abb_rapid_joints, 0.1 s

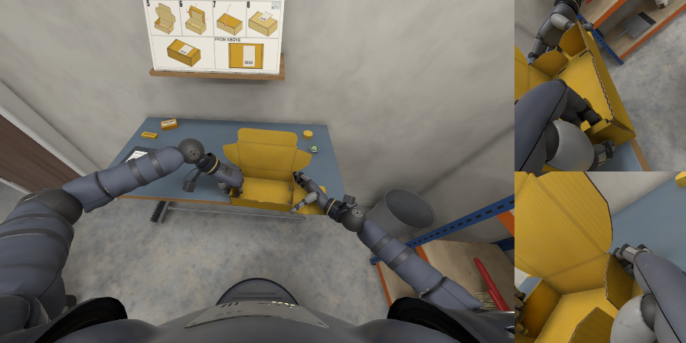R joints -2 44 -29 104 131 -16 -16, 460 -116 890, 8 97 -21, 100 -8 3, 96, tips 15 -31 112, 21 125 112, 4 125 113, -12 122 112, -27 119 91. L joints 57 42 -73 102 90 -61 -46, 451 85 885, 2 1 -100, 9 100 1, 0, tips 16 -35 123, 17 -54 123, 7 -46 60, -11 -43 56, -22 -41 51. Torso joints 728. Base. Head 0 52. Camera 119 0 1433, 62 0 -78, 0 -100 0
T_ROB_R: MoveAbsJ [-2.1,43.8,-29.0,104.1,131.4,-16.4,-16.4], vmax, fine, tool0;
T_ROB_R: g_MoveTo 96.0;
T_ROB_R: Set_thumb [15.0,-31.4,111.8];
T_ROB_R: Set_index [21.1,125.3,111.7];
T_ROB_R: Set_middle [3.9,125.0,113.2];
T_ROB_R: Set_ring [-12.3,121.9,111.8];
T_ROB_R: Set_little [-26.9,118.7,90.7];
T_ROB_L: MoveAbsJ [56.6,42.4,-72.5,102.0,90.1,-61.1,-46.1], vmax, fine, tool0;
T_ROB_L: g_MoveTo 0.0;
T_ROB_L: Set_thumb [16.3,-35.1,123.4];
T_ROB_L: Set_index [17.1,-54.0,122.8];
T_ROB_L: Set_middle [6.6,-45.7,59.9];
T_ROB_L: Set_ring [-10.5,-43.3,56.2];
T_ROB_L: Set_little [-21.5,-41.4,51.3];
Set_torso [728.2];
Set_base [0.0,0.0,0.0];
Set_head [0.0,51.9];

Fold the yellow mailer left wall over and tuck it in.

T_ROB_R: MoveAbsJ [-2.0,42.5,-29.4,102.3,132.8,-17.8,-15.2], vmax, fine, tool0;
T_ROB_R: Set_thumb [15.1,-31.3,111.9];
T_ROB_R: Set_index [21.2,123.5,111.7];
T_ROB_R: Set_middle [3.9,125.1,113.2];
T_ROB_R: Set_ring [-12.3,121.7,111.9];
T_ROB_R: Set_little [-28.2,116.7,92.6];
T_ROB_L: MoveAbsJ [54.9,42.1,-72.7,99.2,91.3,-60.3,-49.4], vmax, fine, tool0;
T_ROB_L: g_MoveTo 0.3;
T_ROB_L: Set_thumb [17.2,-52.5,117.0];
T_ROB_L: Set_index [19.0,-44.4,118.9];
T_ROB_L: Set_middle [6.5,-44.8,62.8];
T_ROB_L: Set_ring [-9.9,-42.7,56.7];
T_ROB_L: Set_little [-21.0,-41.4,51.2];
Set_torso [726.3];
Set_head [0.1,51.9];
